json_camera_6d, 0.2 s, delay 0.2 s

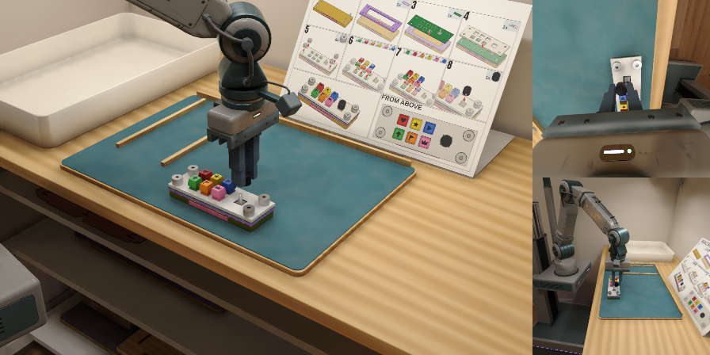R -33 -5 1113, 0 86 51, -61 41 -68, 19. Camera 1428, 0 -86 -52
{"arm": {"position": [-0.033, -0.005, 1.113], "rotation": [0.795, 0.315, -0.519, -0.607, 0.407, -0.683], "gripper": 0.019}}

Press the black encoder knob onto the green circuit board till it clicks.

{"arm": {"position": [-0.039, 0.006, 1.107], "rotation": [0.790, 0.318, -0.524, -0.613, 0.406, -0.678], "gripper": 0.009}}
